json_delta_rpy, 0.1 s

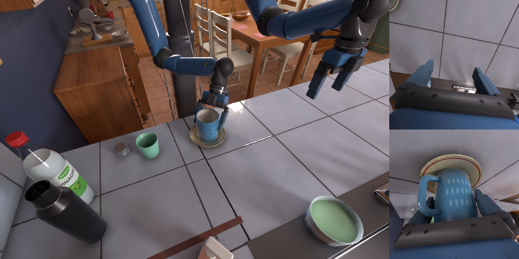R 506 -100 68, 39 -47 -79, 77 64 0, 94. L 682 216 238, 0 0 -100, 0 100 0, 94. Camera 989 -322 559, -68 23 -70, 37 93 -5

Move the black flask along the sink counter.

{}
